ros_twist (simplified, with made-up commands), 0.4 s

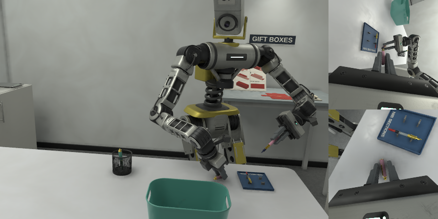R 379 -241 18, -7 57 -82, 99 12 0, 24. L 415 -19 144, 10 -86 -50, -39 -50 78, 10. Base. Camera 1198 -893 528, -87 42 -25, 43 90 3

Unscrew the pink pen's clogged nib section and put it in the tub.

right_twist: {linear: {x: 0.030, y: 0.118, z: 0.097}, angular: {x: 0.51, y: 0.05, z: 0.00}}
right_gripper: {position: 0.024}
left_twist: {linear: {x: 0.000, y: 0.000, z: 0.000}, angular: {x: 0.00, y: 0.00, z: 0.00}}
left_gripper: {position: 0.000}
cmd_vel: {linear: {x: 0.000, y: 0.000}, angular: {z: 0.000}}
